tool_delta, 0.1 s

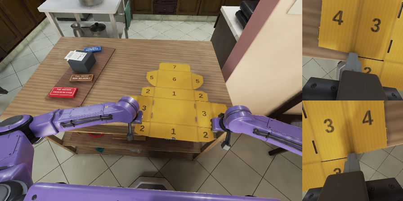R 305 618 265, 5 97 25, 99 -2 -11, 0. L -84 617 307, 2 96 27, 99 1 -10, 0. Base. Head 3 55. Camera 1453, 0 82 57, 100 0 0

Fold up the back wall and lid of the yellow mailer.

R499494499504501495501 L480486494501499494501 B500500500
